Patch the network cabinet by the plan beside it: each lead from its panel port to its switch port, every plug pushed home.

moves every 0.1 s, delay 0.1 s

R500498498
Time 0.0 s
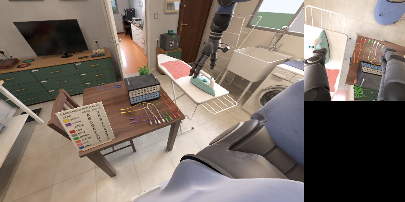C543 R578581405500600499416499446152t500408677i515590678m485590678e640465318

R500499498
hold
R499499499e502500504
Re503499505
Re504498506
Re504498506
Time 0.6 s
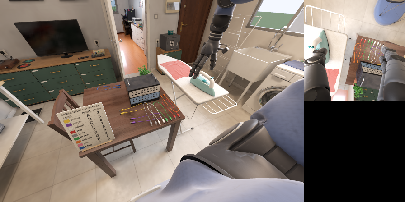C543 R578583406500600499416499446152t500408677i515590678m485590678e641466319

Re504497506
Re504496507
Re505495508
R500499498e505494508
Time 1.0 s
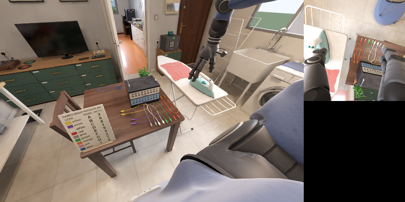C543 R578588406500600499416499446152t500408677i515590678m485590678e642468321

Re505494509
Re505494509
Re505493510
Re505493510
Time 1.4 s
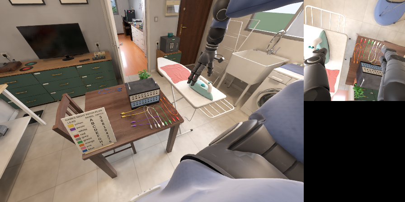C543 R578596405500600499416499446152t500408677i515590678m485590678e643472325

Re505493510
R499499499e505493510
Re505493510
Re505493510
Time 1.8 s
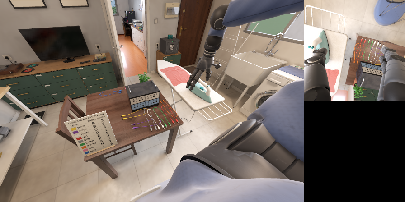C543 R578605405500600499416499446152t500408677i515590678m485590678e644477329

Re505493510
Re504493510
Re504494509
Re504494509
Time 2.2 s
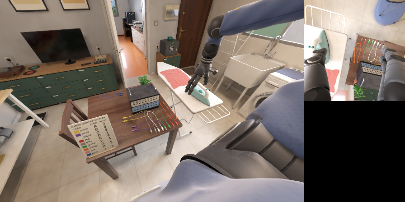C543 R578614405500600499416499446152t500408677i515590678m485590678e646482332

Re504493509
Re504493510
Re504494510
Re503494509
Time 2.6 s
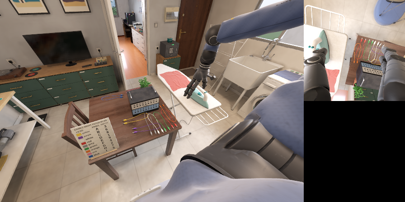C543 R578623405500600499416499446152t500408677i515590678m485590678e647487336

Re503495508
Re503495508
R500497499e503495508
Re503496507
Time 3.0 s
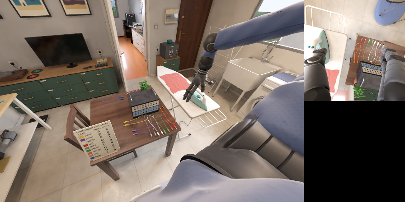C543 R578632405500600499416499446152t500408677i515590678m485590678e647493339

Re503498506
Re502499505
hold
Re501500503
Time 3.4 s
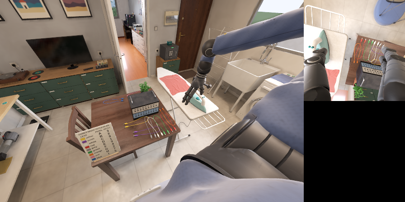C543 R578637405500600499416499446152t500408677i515590678m485590678e648497341

hold
hold
hold
hold
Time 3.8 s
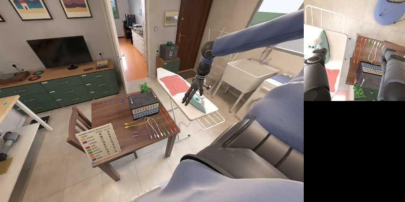C543 R578639405500600499416499446152t500408677i515590678m485590678e648498342

hold
R492488503502500505500
R483482509503501512500
R474492515504502519500
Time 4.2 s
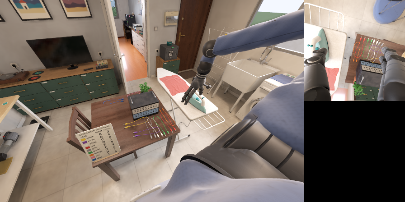C543 R574635407492600501416494446152t500408677i515590678m485590678e651498338

R468509520505502523500
R463519525505502524500e520542498
R460523527505502522500
R456525528504503519500
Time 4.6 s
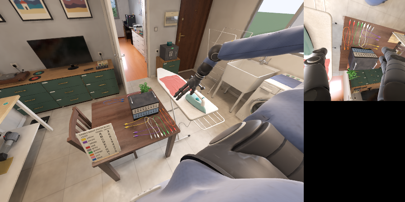C543 R558642418461592507420470448152t500408677i515590678m485590678e658515337

R453525528503503516500
R455522527503503512500
R459521525502503508500
R462519522501503505500
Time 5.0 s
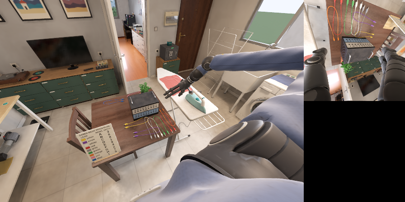C543 R540652429446583511424458450152t500408677i515590678m485590678e659542346

R466516520
R469515518500502501500
R470515517499502499500
R469515518499502497500
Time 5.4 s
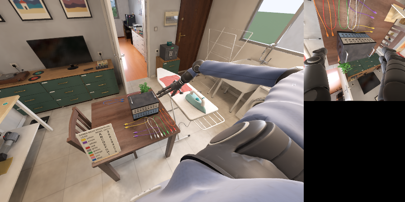C543 R526659438444582512424455452152t500408677i515590678m485590678e652571353

R468515519499502496500
R466517519499502495500
R464521521498502494500
R465525519498502493500
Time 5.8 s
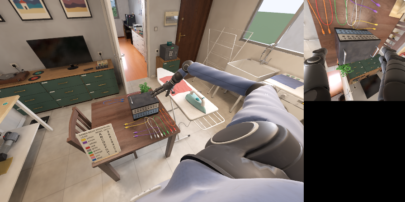C543 R513668447450586511421459455152t500408677i515590678m485590678e635595364

R475527513
R488523505
R498514500
R500504498501500499500
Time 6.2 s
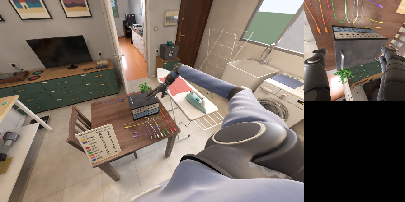C544 R506677451453588510419462456152t500408677i515590678m485590678e626603368

hold
hold
hold
hold
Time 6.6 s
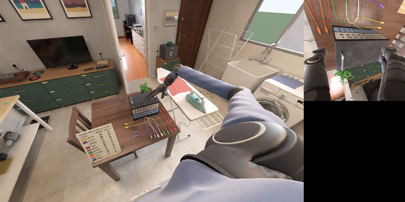C543 R506678451454588510418462456152t500408677i515590678m485590678e625603369

hold
R501497498
R501496497
hold
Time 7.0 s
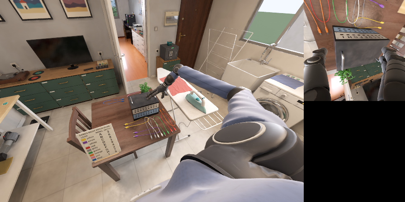C543 R506677451454588510418462456152t500408677i515590678m485590678e626603369

R499498498
hold
hold
R499503499
R499511499
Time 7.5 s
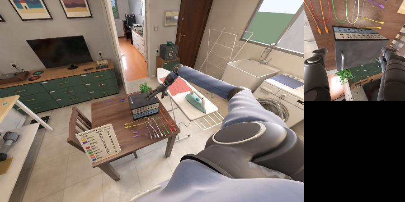C543 R506678451454588510418462456152t500408677i515590678m485590678e625603369

R498518499
R498519499
R498519499
R498519498
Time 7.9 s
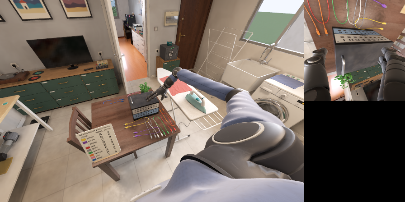C543 R505686451454588510419462456152t500408677i515590678m485590678e624607368

R496514497
R494505495
R492498494
R491497494
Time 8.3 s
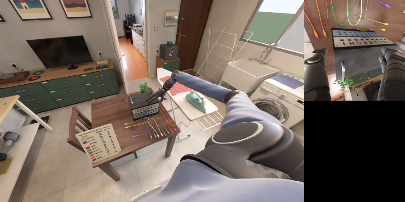C543 R503690450454588510418462456152t500408677i515590678m485590678e623609368

R491498494
R492498494
R492498494
R492498494
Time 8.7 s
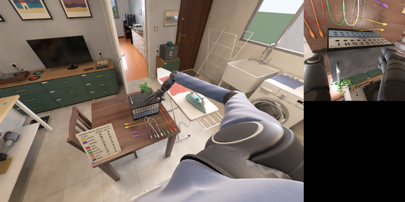C543 R500690448454588511418462456152t500406676i515590678m485590678e622610368

R491498493
R489498492t500504502
R489499492t500507503
R488499491t500511505
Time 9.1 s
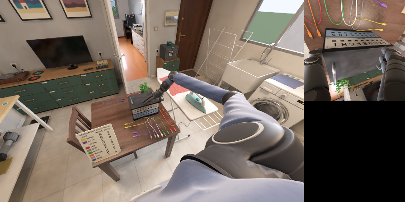C543 R497690446454588511418463456152t500397671i515590678m485590678e620611368

R487498491t500516507
R486498490t500520509
R485498489t500525512
R483498488t500530514
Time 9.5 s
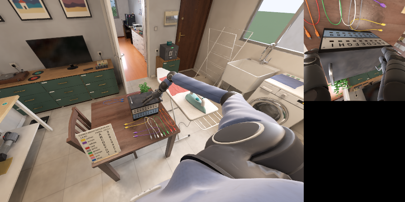C544 R494691444455589511418464456152t500391667i515590678m485590678e618612368

R484498489t500534515
Rt500539517
R487497494t500543518
Rt500545518
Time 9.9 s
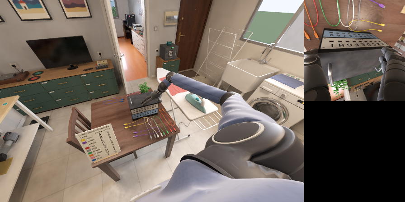C543 R493691443456589512417464458152t500393668i515590678m485590678e617613369

Rt500548517
R490496498t500547516
R494494500t500547515
R496487501t500545514
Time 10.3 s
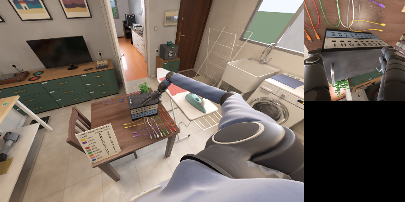C543 R494690443457589512416465460152t500402674i515590678m485590678e617612369

R495478501
R494471499
R493469498t500536510
R494468497
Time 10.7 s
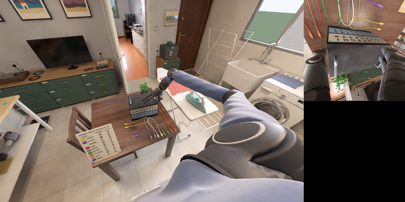C544 R494681444455589512417463458137t500430684i515590678m485590678e619608370

R500473499t500493498
R504478501t500473493
Rt500471491
Rt500481493
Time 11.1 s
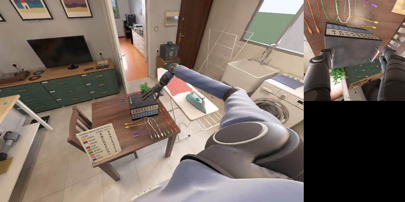C543 R496673445454588511418463456151t500417680i515590678m485590678e622605371

hold
hold
hold
hold
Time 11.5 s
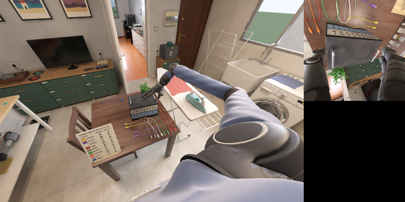C543 R496673444454588510418462456152t500408676i515590678m485590678e621605371

R499497498
hold
R499498498
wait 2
R502485499500501500500
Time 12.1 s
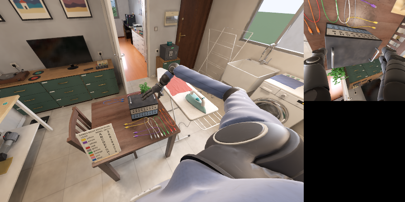C543 R495673444454588510418462456152t500408676i515590678m485590678e621605371

R506476500500502500500
R514489503500505500500
R520513504500507500500
R517524503500506500500
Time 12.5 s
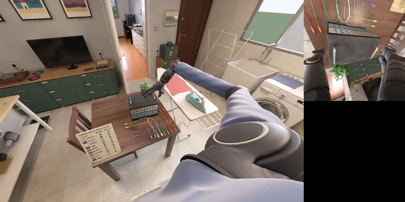C543 R499669446454588513416462460152t500408676i515590678m485590678e625603370

R508524501
R500515499
R498506498
hold
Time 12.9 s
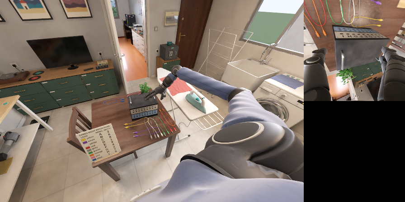C543 R502678447455588514415462464152t500408676i515590678m485590678e626604368

hold
hold
hold
hold
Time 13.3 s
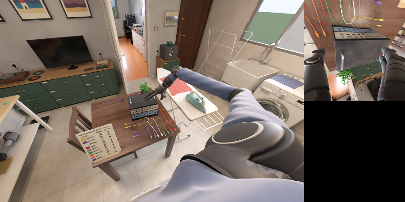C543 R502678446455588514415462464152t500408676i515590678m485590678e626604368

hold
R499506498
R499514498
R498518498
R498517499
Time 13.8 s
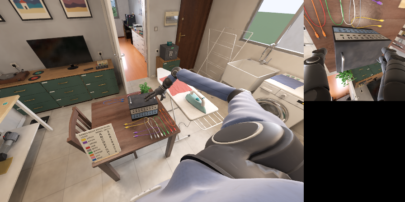C543 R502682446455588514415462464152t500408676i515590678m485590678e626607367

R499518499
R498517498
R495509496
R492502494
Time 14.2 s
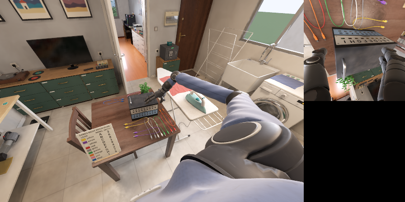C543 R501690446455588514415462464152t500408676i515590678m485590678e624610366

R491498494
R491498494
R491498494
R491498494
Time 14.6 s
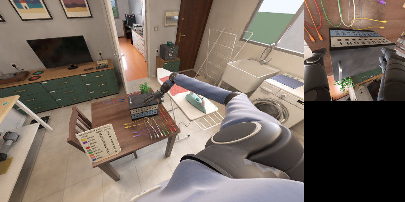C543 R498690444455588514415462464152t500408676i515590678m485590678e623611367

R491498494
R490498494
R489499493t500504502
R489499493t500507504
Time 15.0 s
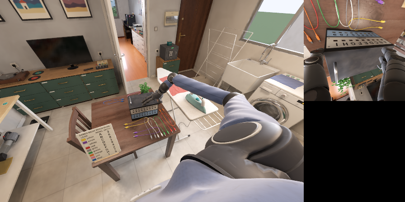C543 R495690443455588515415463463152t500401673i515590678m485590678e621613367

R488498492t500511506
R487498492t500516507
R485499491t500521510
R484498490t500525512
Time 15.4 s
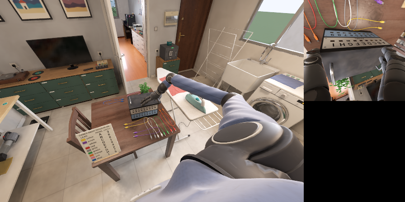C544 R492690441456589515415464463152t500393669i515590678m485590678e618614368

R482498489t500530514
R481498489t500535515
R479497489t500539516
R478497491t500542517
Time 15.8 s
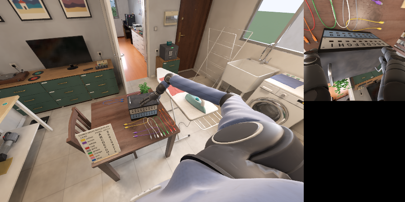C543 R489691439457589515414464464152t500392667i515590678m485590678e616615368

R480497494t500545517
Rt500548517
Rt500549517
Rt500549517
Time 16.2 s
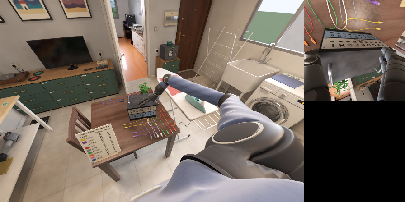C543 R487691438458589516412465467152t500395669i515590678m485590678e615616369

R487497500t500548516
R491495501501494504500
R496492502
R497483502
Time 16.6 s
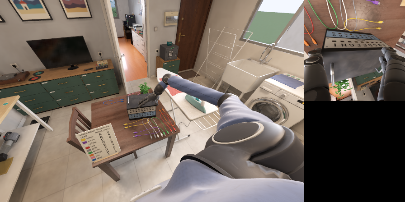C543 R488690438459590516412465468152t500402674i515590678m485590678e616615369

R495475501t500539511
R493469499
R493468498
R496470497t500522505
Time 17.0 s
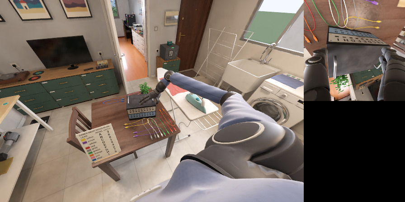C544 R489681438456589515414463465139t500428683i515590678m485590678e617611370

R503474500t500481495
R504482500t500471492
Rt500474492
Rt500486495
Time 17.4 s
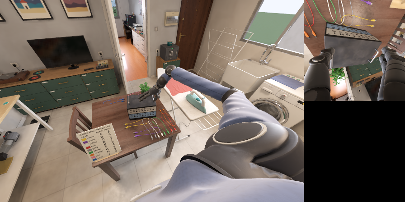C543 R490673439455588514415463463150t500417680i515590678m485590678e620608371

hold
Rt500502499i500499499m500499499
Rt500500499i500494501m500494501
Rt500512504i500480506m500480506
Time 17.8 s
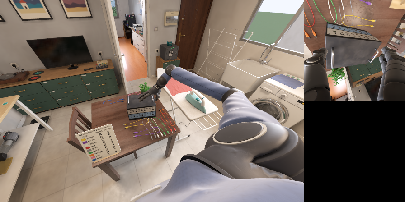C543 R490673439455588514415462463152t500411677i515589678m485589678e620608371

Rt500515505i500480506m500480506
Ri500480505m500480505
Rt500509502i500479503m500479503
Rt500506501i500479502m500479502
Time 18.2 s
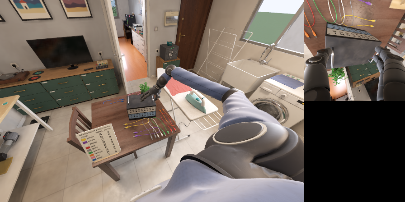C543 R490673439455588514415462463120t500424681i515567684m485567684e620608371

Rt500506500i500479501m500479501
Rt500506500i500479500m500479500
Rt500507500i500480499m500480499
Rt500508500i500480498m500480498
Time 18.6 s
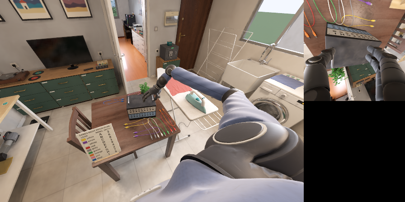C543 R490673439455588514415462463087t500432682i515542685m485542685e620608371

Rt500510499i500485497m500480496
Rt500510499i500489497m500480496
Rt500512499i500501498m500501498
Rt500512498i500494497m500485495
